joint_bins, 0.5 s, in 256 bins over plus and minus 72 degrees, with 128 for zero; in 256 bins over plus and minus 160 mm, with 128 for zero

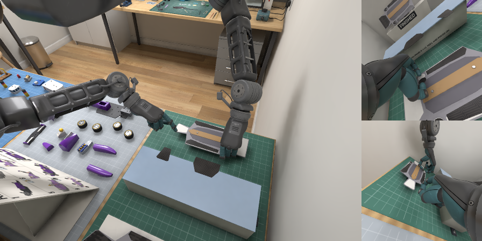R joints -25 27 -61 115 -59 -69 85, 200 -56 901, 19 -1 -98, 98 -7 19, 0, tips 33 78 95, 29 110 121, 6 40 64, -10 38 58. L joints 61 14 -109 67 104 -27 -52, 456 -48 877, 1 2 -100, 0 100 2, 12, tips 17 -28 107, 18 -66 108, 6 -43 74, -10 -40 66. Torso joints 730. Base. Camera 468 -461 1470, -27 62 -74, 92 38 -2

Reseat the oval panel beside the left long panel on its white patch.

128 128 128 128 128 128 128 0 128 128 128 128 128 128 128 128 128 128 128 128 128 128 128 129 127 128 129 30 128 128 128 128 128 128 128 128 128 128 128 128 128 128 128 128
